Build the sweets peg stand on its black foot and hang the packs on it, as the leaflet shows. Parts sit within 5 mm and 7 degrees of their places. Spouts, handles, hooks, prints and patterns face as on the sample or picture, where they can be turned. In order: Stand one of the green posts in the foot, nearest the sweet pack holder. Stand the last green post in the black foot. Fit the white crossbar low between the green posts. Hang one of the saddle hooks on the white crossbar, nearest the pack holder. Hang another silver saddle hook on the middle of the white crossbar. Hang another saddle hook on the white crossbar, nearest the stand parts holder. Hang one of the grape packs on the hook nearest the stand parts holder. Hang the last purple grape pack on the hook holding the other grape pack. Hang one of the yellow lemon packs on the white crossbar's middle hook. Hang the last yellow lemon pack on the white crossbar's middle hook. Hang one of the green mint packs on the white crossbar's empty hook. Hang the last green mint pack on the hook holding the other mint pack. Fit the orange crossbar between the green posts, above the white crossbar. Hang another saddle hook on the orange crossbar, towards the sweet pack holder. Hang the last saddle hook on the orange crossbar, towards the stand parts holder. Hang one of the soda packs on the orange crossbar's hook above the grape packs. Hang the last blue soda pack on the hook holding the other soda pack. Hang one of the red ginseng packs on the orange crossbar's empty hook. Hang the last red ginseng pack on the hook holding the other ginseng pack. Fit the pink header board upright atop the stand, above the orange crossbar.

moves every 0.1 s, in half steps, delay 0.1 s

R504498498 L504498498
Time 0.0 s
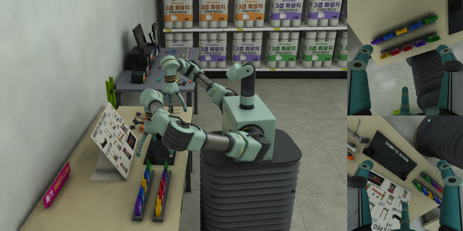C526 R492689659500600500508500400142t500418647i571541647m429541647e519655718 L474697569500600500492500600142t500582647i571459647m429459647e502646504

B499497498
B497488493
B495476487
R502498508 B492463480
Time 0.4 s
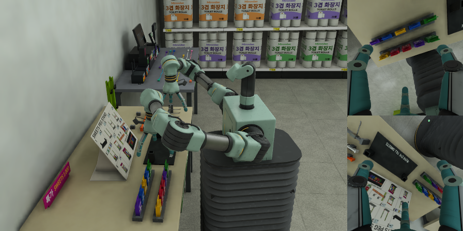C526 R494689663500600501506501400142t500418647i571541647m429541647e522655724 L474698573500600501494499600142t500582647i571459647m429459647e501646510

B489453475
B486444470
B485439467
B485437465
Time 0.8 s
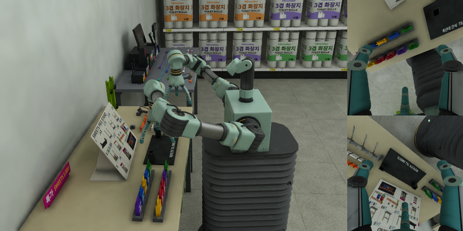C526 R503689693500600500498500400142t500418647i571541647m429541647e536655750 L477697605500600500502500600142t500582647i571459647m429459647e498646539

B485438465
B485440466
L500498496 B486445469
B489452474
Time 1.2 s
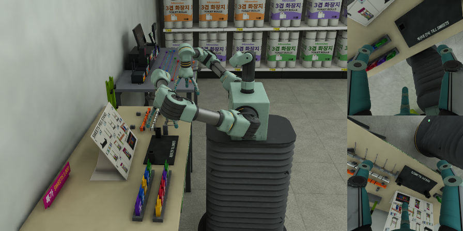C526 R518689725500600500489500401142t500418647i571541647m429541647e555655778 L483697640500600500511500599142t500582647i571459647m429459647e498646571

B491462479
B494474486
R499496490 B497487492
hold
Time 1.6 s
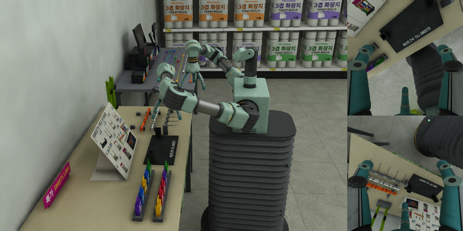C526 R525689740500600499484499401142t500418647i571541647m429541647e564655790 L487697656500600499515501599142t500582647i571459647m429459647e499646585

hold
hold
hold
hold
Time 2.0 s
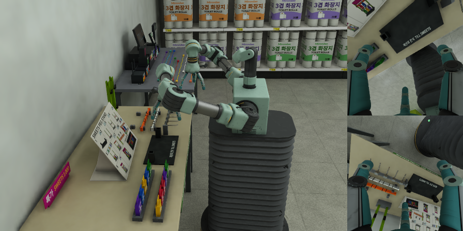C526 R525689739500600500484500401142t500418647i571541647m429541647e565655791 L487697655500600500516500599142t500582647i571459647m429459647e499646587

hold
hold
hold
R499498495t500502500i499499500m501499500 L500498496
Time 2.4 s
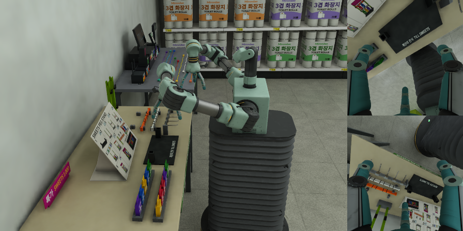C526 R525689740500600500484500401142t500418647i571541647m429541647e566655791 L487697656500600500516500599142t500582647i571459647m429459647e499646587

R498498499t500510500i492495500m508495500
R498498499t500512500i490494500m510494500
Rt500510500i491495500m509495500
Rt500507499i491495499m509495499
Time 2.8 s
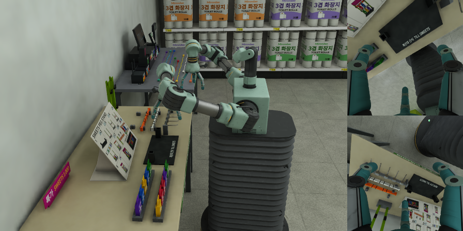C526 R525689740500600500484500401124t500430647i561535647m439535647e565655791 L487697656500600500516500599142t500582647i571459647m429459647e499646587

Rt500506500i491495500m509495500
Rt500505500i491495500m509495500
Rt500506500i490494500m510494500
Rt500507500i490494500m510494500
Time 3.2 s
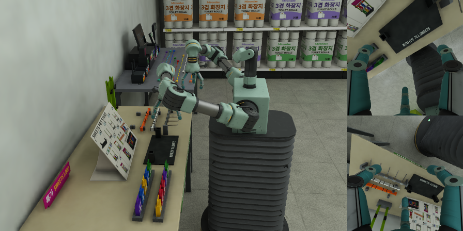C526 R525689739500600500484500401106t500436647i552530647m448530647e565655791 L487697656500600500516500599142t500582647i571459647m429459647e499646587

Rt500508500i490494500m510494500
R505496496t500508500i490494500m510494500
Rt500508500i490494500m510494500
R505494496t500508500i496498500m504498500
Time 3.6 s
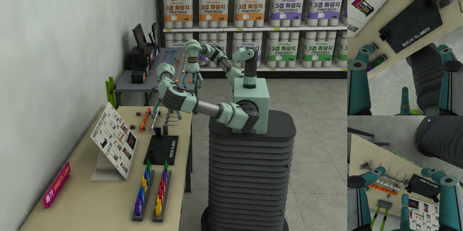C526 R525689739500600500484500401078t500447647i538522647m462522647e565655791 L487697656500600500516500599142t500582647i571459647m429459647e499646587

Rt500508500i495498500m505498500
Rt500511500i496498500m504498500
Rt500503500i495497499m505497499
Rt500512498i482490495m518490495
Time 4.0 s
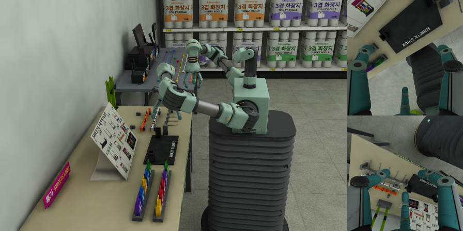C526 R525689739500600500484500401064t500457647i533519647m467519647e565655791 L487697656500600500516500599142t500582647i571459647m429459647e499646587

Rt500502500i498499500m502499500
Rt500512498i490494497m510494497
R500498496500496500500t500500501i508505502m492505502
R497500494497492501500
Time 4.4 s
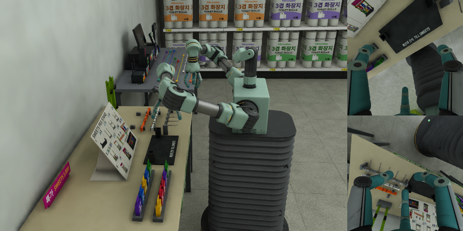C526 R525689739500600500485500401045t500466646i524514645m475514645e565655791 L487697656500600500516500599142t500582647i571459647m429459647e499646587

R493502489495486501500t500496501
R487502486493478500500
R483504481492470502500e489502496
R479504476489464503500i501500500m499500500e487500495
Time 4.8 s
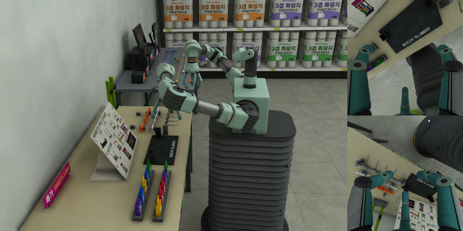C526 R523689737500600496496496400059t500462647i532519647m468519647e564656790 L487697656500600500516500599142t500582647i571459647m429459647e499646587

R475506472485458505500e487502495
R471506467483452506500e484506495
R467510460479446509500e481508493
R463510456477440512500e479508492
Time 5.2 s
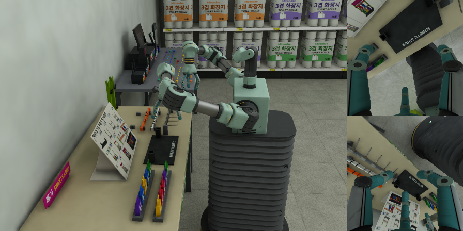C526 R518691732500599487522487403060t500462647i533519647m467519647e562656790 L487697656500600500516500599142t500582647i571459647m429459647e499646587

R458508448472436516500e476514493
R455506442470432520500e474514492
R451504437465432524500e473516491
R447502432464430530500e473516491
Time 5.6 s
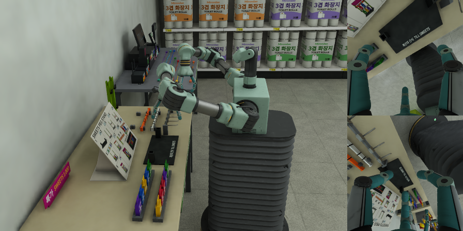C526 R512693724499596472553477419060t500462647i533519647m467519647e559658789 L487697656500600500516500599142t500582647i571459647m429459647e499645587

R442500428461432535500e471518490
R437496425459432543500e469520489
R431492423456436548500e469524489
R426484425454440556500e469520486
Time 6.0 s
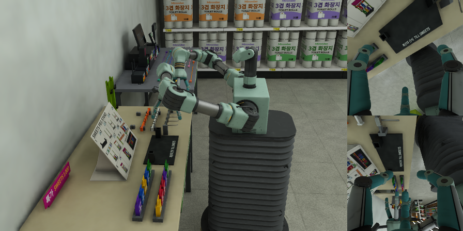C526 R500692710495585447588478457060t500462647i533519647m467519647e554661787 L487697656500600500516500599142t500582647i571459647m429459647e499645587

R418480425452446563500e469524486
R413474431456454569500e469526486
R404472438457464574500e467530485
R397468447460474581500e469534486
